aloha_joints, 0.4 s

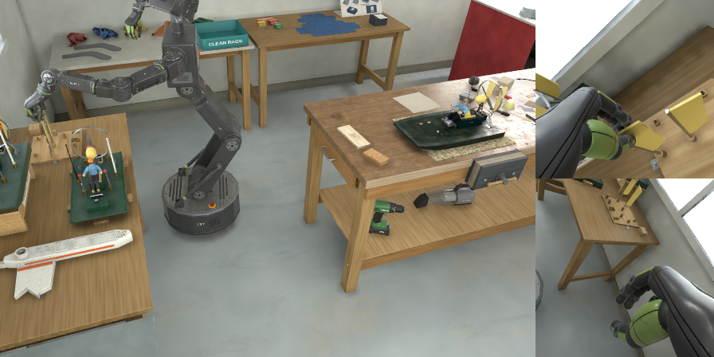R joints 53 110 -35 119 133 -72 -39, 303 -362 295, 0 1 -100, 58 82 0, 24, tips 15 28 124, 24 66 125, 6 66 125, -10 40 66, -22 39 60. L joints 88 50 -73 61 67 -68 23, 653 431 217, 0 1 -100, -98 -21 -1, 0, tips 15 -40 125, 24 -54 126, 6 -54 126, -9 -40 59, -21 -40 54. Torso joints 458. Base. Camera -189 2244 1231, -9 -78 -62, -99 11 1
[1.528, 0.871, -1.274, 1.058, 1.161, -1.181, 0.396, 0.00, 0.015, -0.040, 0.125, 0.024, -0.054, 0.126, 0.006, -0.054, 0.126, -0.009, -0.040, 0.059, -0.021, -0.040, 0.054, 0.929, 1.913, -0.612, 2.073, 2.323, -1.250, -0.687, 0.25, 0.015, 0.028, 0.124, 0.024, 0.066, 0.125, 0.006, 0.066, 0.125, -0.010, 0.040, 0.066, -0.022, 0.039, 0.060, 0.458, 0.000, 0.000, 0.000]

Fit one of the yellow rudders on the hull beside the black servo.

[1.609, 0.991, -1.283, 1.176, 1.215, -1.267, 0.379, 0.00, 0.016, -0.052, 0.120, 0.023, -0.049, 0.124, 0.005, -0.048, 0.123, -0.010, -0.042, 0.057, -0.021, -0.041, 0.051, 0.950, 1.907, -0.625, 2.076, 2.316, -1.257, -0.679, 0.25, 0.015, 0.027, 0.124, 0.024, 0.066, 0.125, 0.006, 0.066, 0.125, -0.010, 0.040, 0.066, -0.022, 0.040, 0.060, 0.458, 0.000, 0.000, 0.000]
